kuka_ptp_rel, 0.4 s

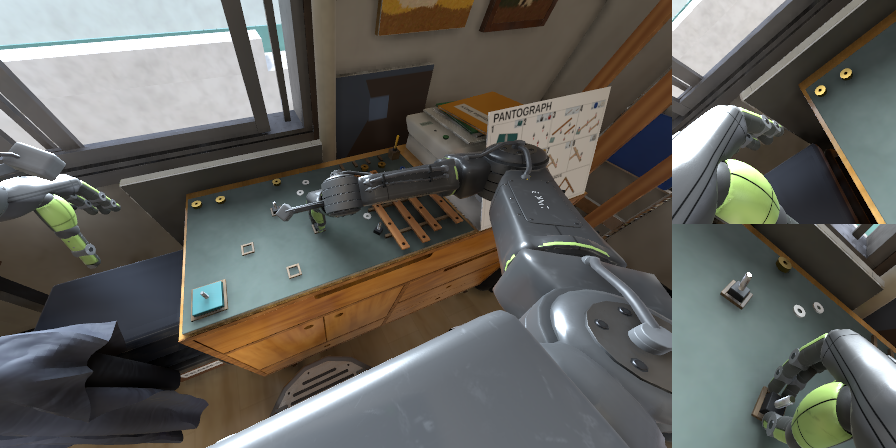R joints 80 44 -93 122 41 -79 85, 464 -121 31, 2 2 -100, 100 0 2, 16, tips 16 30 125, 24 61 126, 6 61 125, -10 43 56, -22 42 51. L joints 69 58 -40 125 66 -102 52, 440 251 206, 0 0 -100, -100 0 0, 96, tips 15 12 123, 21 -106 124, 4 -106 125, -13 -107 122, -28 -104 102. Torso joints 357. Base. Head -21 51. Camera 93 -27 500, 59 -23 -78, -36 -93 0

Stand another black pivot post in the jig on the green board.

R: GRIP(29.3)
R: SET_thumb({thumb_x -0.1, thumb_y -11.1, thumb_z 0.3})
R: SET_index({index_x 0.5, index_y 9.8, index_z 0.1})
R: SET_middle({middle_x 0.1, middle_y 10.0, middle_z 0.6})
R: SET_ring({ring_x 0.1, ring_y -2.8, ring_z 3.2})
R: SET_little({little_x -0.1, little_y -2.2, little_z 1.3})
